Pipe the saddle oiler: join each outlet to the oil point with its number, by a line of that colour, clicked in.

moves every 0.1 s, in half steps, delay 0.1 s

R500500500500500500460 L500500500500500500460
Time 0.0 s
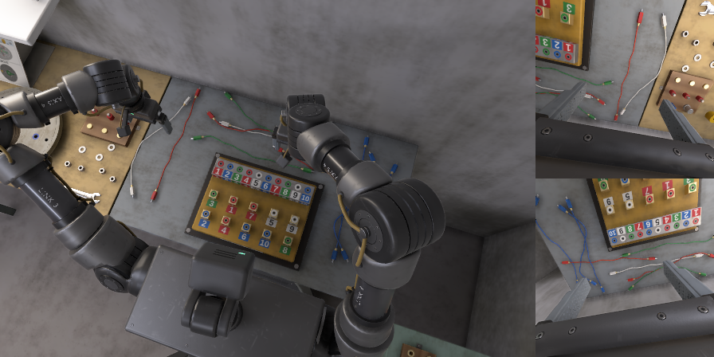C573 R512730336500600500405500532110e540638275 L409746365500600500405500532110e362663326

R500500500500514500460 L500500500500514500460
R500500500500534500460e519508510 L500500500500536500460
R500500500500560500500 L500498500500562500460
R502500500500584500460e539520524 L502498500500588500460
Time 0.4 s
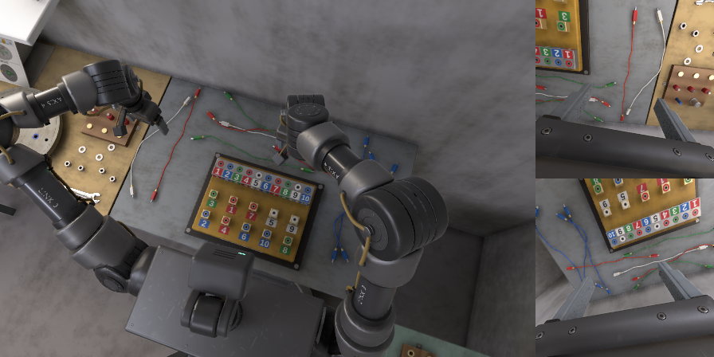C573 R512730336500600500415500553081e543639276 L409746365500600500416500554079e363662325

R502500500500600500460 L502500500500604500460
R502500500500606500460 L500500500500610500462
R500500500500606500473 L500500500500612500500
R498500498500606500500 L500500498500612500500e502494498
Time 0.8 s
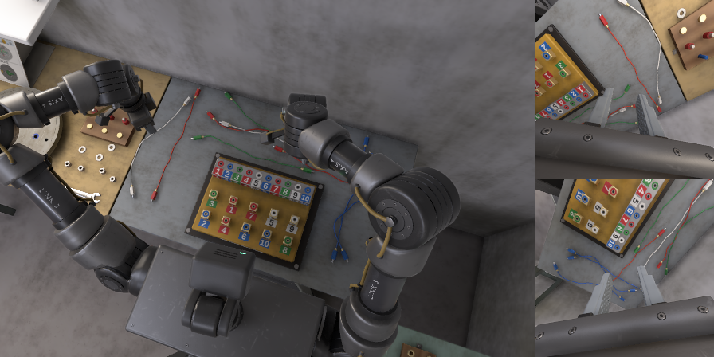C573 R513730336500600500473500596026e549643281 L409746365500600500477500597026e364660324

R498498498500606500500 L500500498500600500500
R500500500500606500500 L500500500500582500500
R500500500500606500500 L500502500500556498500
R502500500500604500500 L502506498500528496500
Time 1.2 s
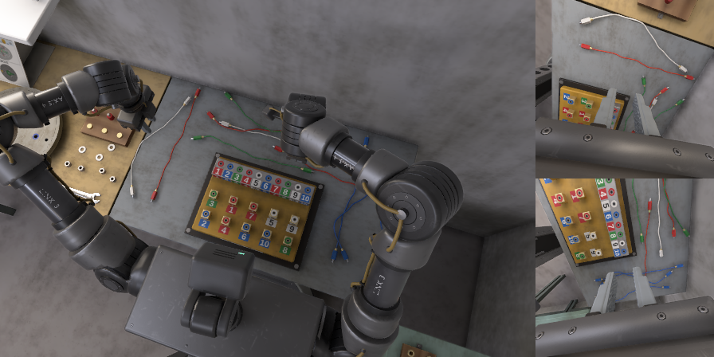C573 R512730336500600500554500584026e552646284 L409746365501600499537500593026e364659324

R500500500500606500500 L503512494497516492500
R500500500500606500500 L503520490495516488500
R500500500500606500500e505510508 L502528486493520487500
R500500500500606500500 L504534485492524483500
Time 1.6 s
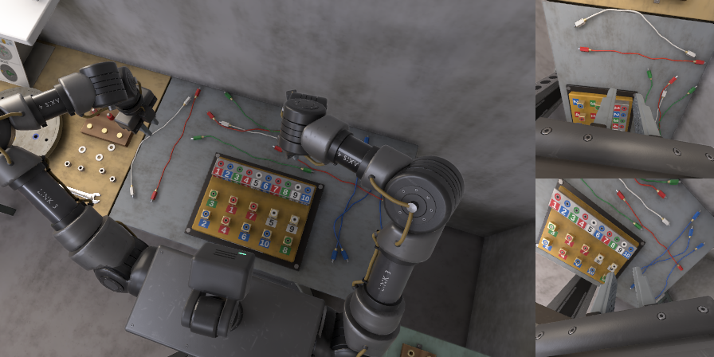C573 R513730336500600500595500532026e555650287 L410750363507600496547500588026e360663324

R498500498500594500500 L506536483490526481500
R500500498500578500500 L506536483488526481500
R508502497498554500500 L506534483488524483500
R517506492498530500500 L506530485489522487500
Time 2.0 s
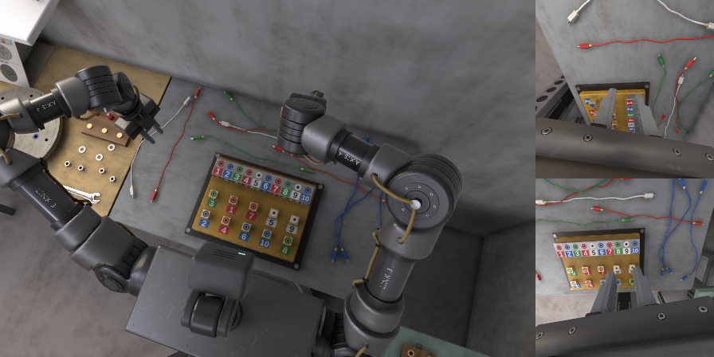C573 R513730336500600500597500477026e557652289 L411757360519597485562500578026e355670326

R533514484496520500500 L505522489491516489500
R550520475494522503500e549508489 L503514494493510493500
R569526466492528503500e571514482 L503508494498506496500
R578530461492534503500
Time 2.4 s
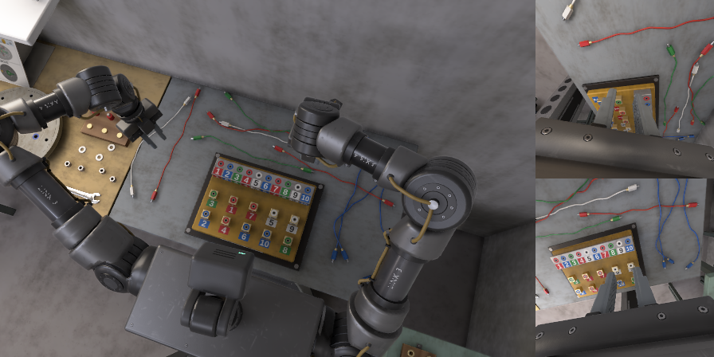C573 R522734331498600497592500460026e567654287 L411761358522595479569500572026e355673328

R584534459490536505500 L502500500500500500500
R582532459490536505500e585528467
R582532459492536505500e575514454 L500500500
R582532459492536505500e573516448
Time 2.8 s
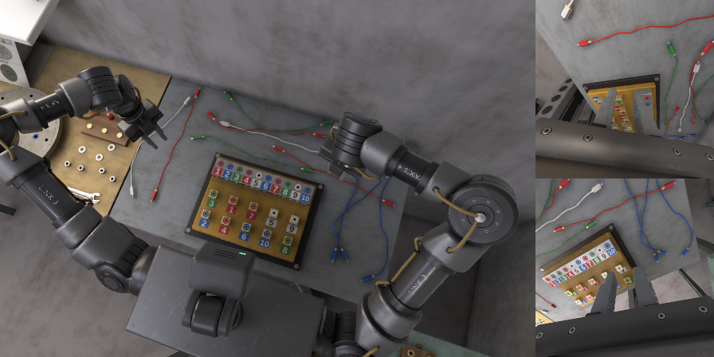C573 R539741323493599492578500438026e585660280 L412761358522595479569500572026e355673328

R582532459493536507500e577528449
R582532459493536507500
R582532459495536507500
R582534459495536507500
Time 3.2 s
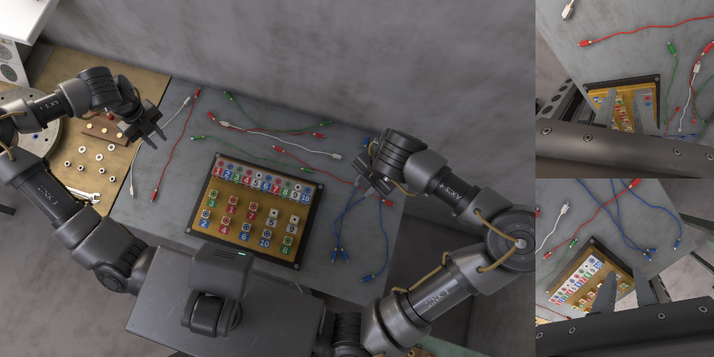C573 R556747314486598490559500420026e601667269 L412761358522595479569500572026e355673328

R580532459495536507500
R582532459495536509500
R580532461497536508500e555542428
R582532459497536508500
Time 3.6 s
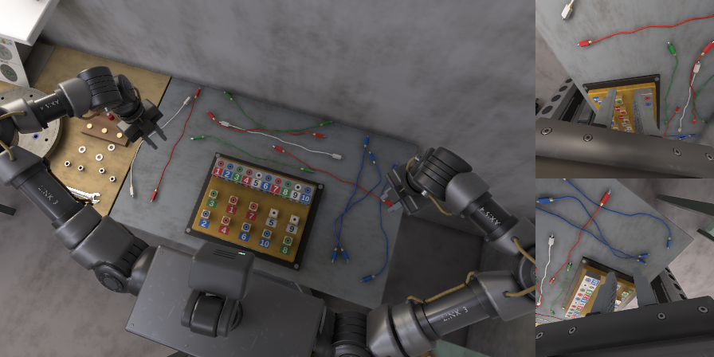C573 R575755305476597492533501406026e615677255 L412761358522595479569500572026e355673328

R576530462497534508500
R571528464497532506500
R555524472496524504500
R536514482498516504500
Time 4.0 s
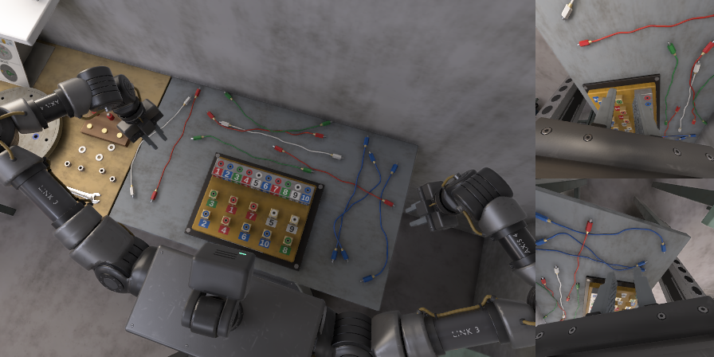C573 R588760299470595496515500401026e622686242 L412761358522595479569500572026e355673328

R519508490500508502500
R508502495500504500500
hold
hold
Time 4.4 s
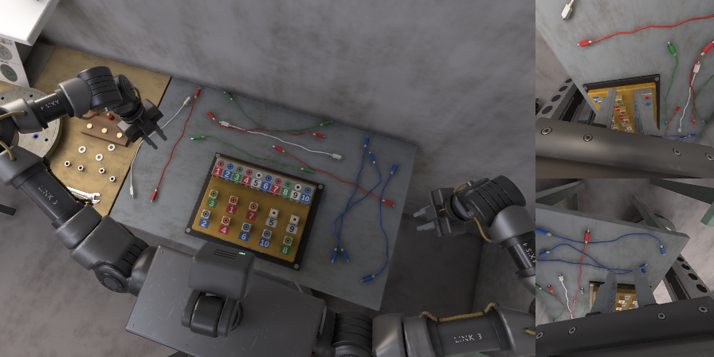C573 R590761297469595497511500401026e624688239 L412761358522595479569500572026e355673328

hold
R500498502 L500496500
R500490500e498484500 L500488500e498494500
R498478500e498474500 L500478500e498482500
R498466500e500464500 L500468500e500470502
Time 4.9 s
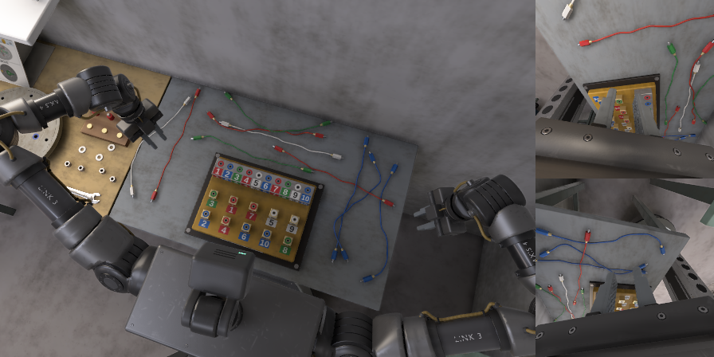C573 R590760298469595496511500401026e623685239 L412759358522595479569500572026e354671328

R500458500e500460500 L500460500e500460500
R500450500e500454498 L500450500e500454498
R500448498e500454498 L500448498e500452496
R500450498e500454498 L500450498e500452498
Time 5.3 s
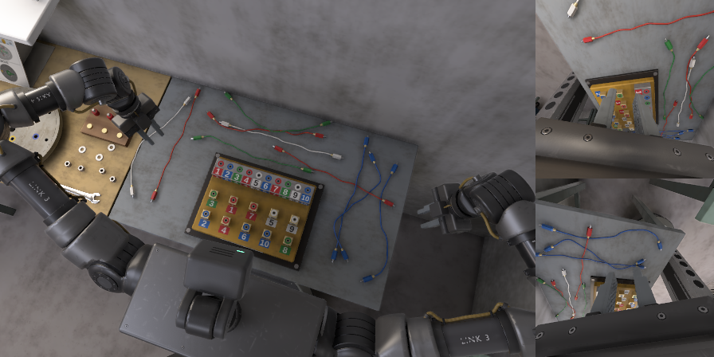C573 R590749297469595496511500401026e623676239 L412749358522595479569500572026e354662328

R500454500e500454500 L500454498e500454500
R500458500e500454500 L500456500e500456502
R500454502e500454500 L500454500e500454500
R500456500e500456500 L500456500e500456500
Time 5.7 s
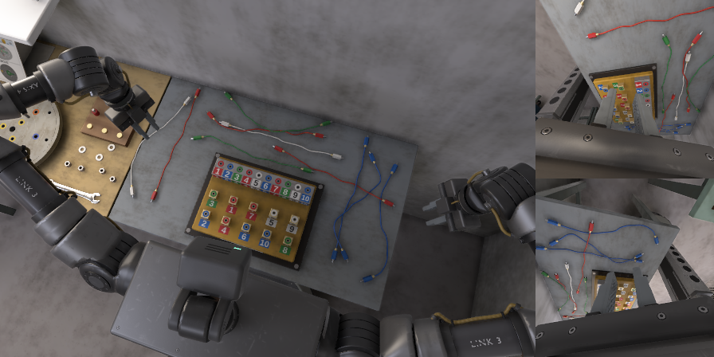C573 R590739298469595497511500401026e623666239 L412739358522595479569500572026e354653328

R500454500e500456500 L500456500e500456500
R500454500e500456500 L500454500e500456500
R500458500e500456500 L500456500e500456500
R500458500e500456500 L500458500e500456500
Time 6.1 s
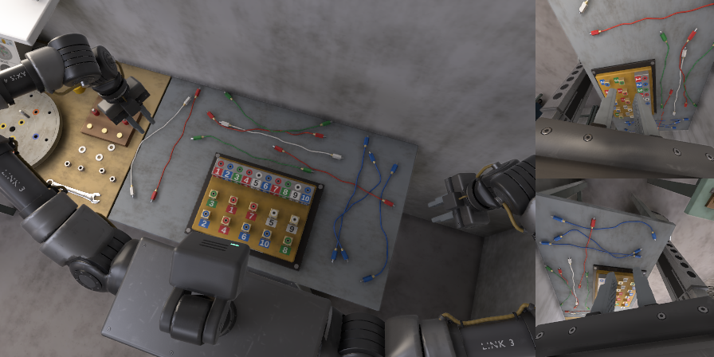C573 R590731298469595497511500401026e623657239 L412731358522595479569500572026e354643327

R500458500e500458500 L500458500e500456500
R500456500e500456500 L500456500e500456500
R500458498e500458500 L500456500e500456500
R500456498e500458500 L500456498e500458500
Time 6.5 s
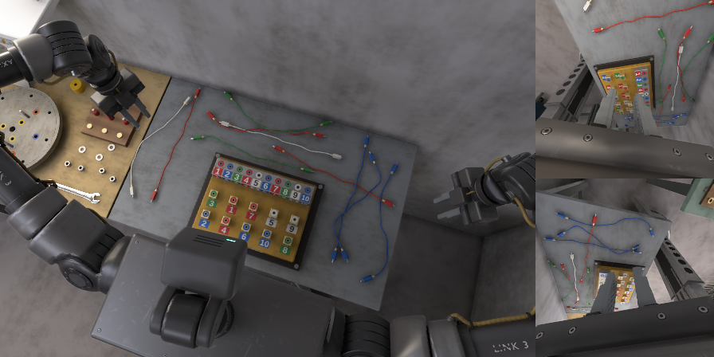C573 R590721297469595496511500401026e623648239 L412721358522595479569500572026e355634328

R500456500e500456500 L500456500e500456500
R500456500e500456500 L500458500e500456500
R500456500e500456500 L500458500e500456500
R500458500e500458500 L500458500e500458500
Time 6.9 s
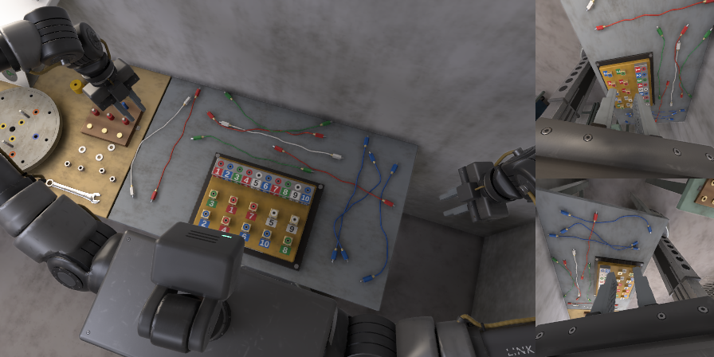C573 R590713297469595497511500401026e623639239 L412713358522595479569500572026e355625327

R500464500e500462500 L500464500e498462502
R500476500e502468502 L500474500e498468504
R500488500e502480500 L500486500e498482504
hold
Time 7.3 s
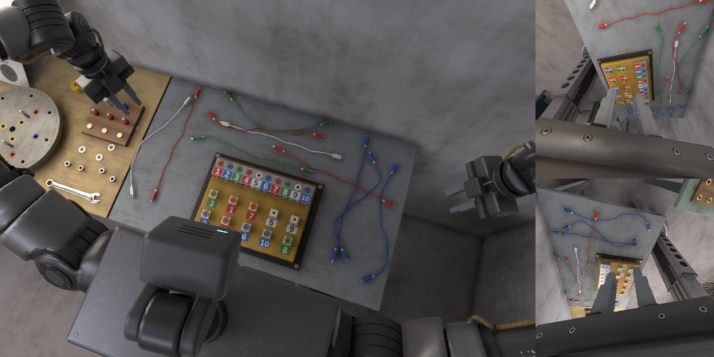C573 R590707297469595497511500401026e623632239 L412707358522595479569500572026e354619328

R500498500
hold
hold
hold
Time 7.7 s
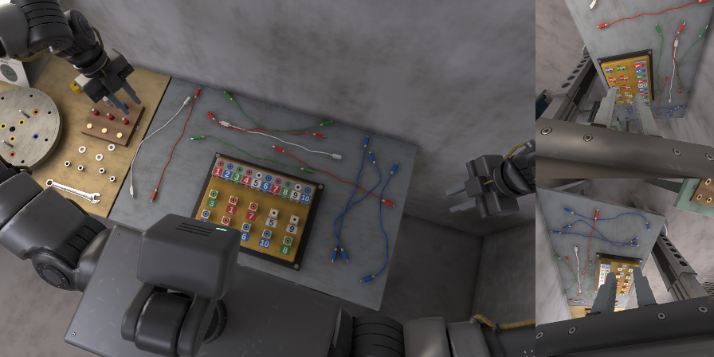C573 R590707298469595497511500401026e623632239 L412706358522595479569500572026e354619328

B501500500
B507500500
L500500500 B516500500
B519500500
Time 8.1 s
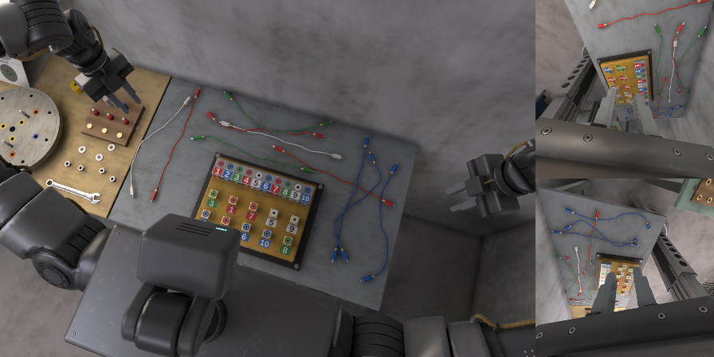C573 R591706299469595497511500401026e624632242 L412706360523595479569499572026e355619331

B511500500
hold
hold
hold
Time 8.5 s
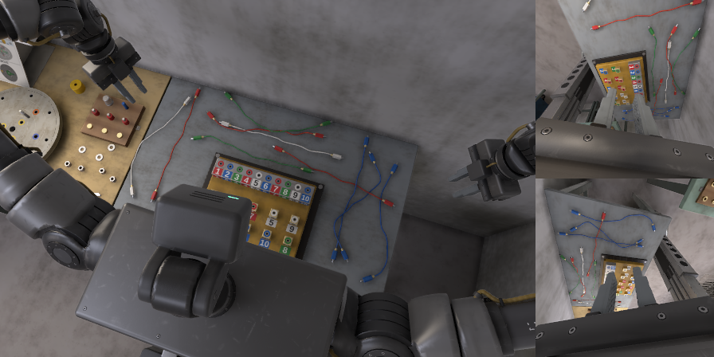C573 R593707305469595496511499401026e625632245 L414707365522595478569500572026e356619334

R497500490 L497500490 B500500500
R500516504e500514500 L500516504e500514500
R503534512e500530500 L503534512e500530500
R503546508e500542502 L503546508e500542502
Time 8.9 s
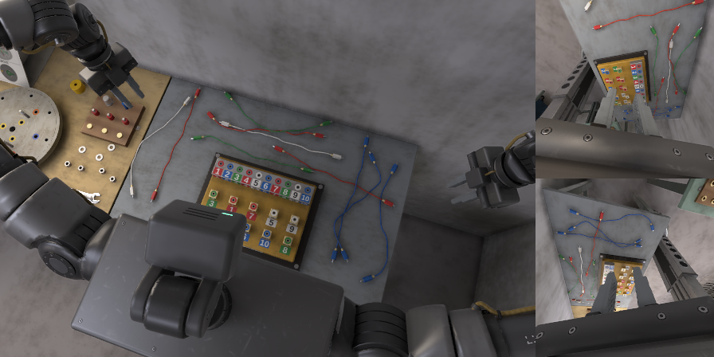C573 R592710303469595496511500401026e625635245 L414710364522595479569500572026e356622334

R500548500e500544502 L500548500e500544504
R497546494e500544502 L499546494e500544502
R499542494e500544500 L499542494e500544500
R500542500e500544500 L500542498e500544500
